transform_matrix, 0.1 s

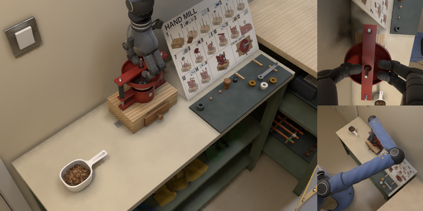R 762 -192 206, 1 -1 -100, -97 26 -1, 37, tips 0 -31 159, 15 29 160, -15 29 160. Base. Camera 243 515 1095, 34 -53 -78, -84 -55 0
matrix: -0.259 -0.966 0.006 0.762 -0.966 0.259 -0.006 -0.192 0.005 -0.008 -1.000 0.206; gripper: 0.037; thumb: 0.000 -0.031 0.159; index: 0.015 0.029 0.160; middle: -0.015 0.029 0.160
base: 0.000 0.000 0.000

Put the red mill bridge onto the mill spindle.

matrix: -0.259 -0.966 0.005 0.764 -0.966 0.259 -0.008 -0.192 0.006 -0.007 -1.000 0.207; gripper: 0.036; thumb: 0.000 -0.030 0.158
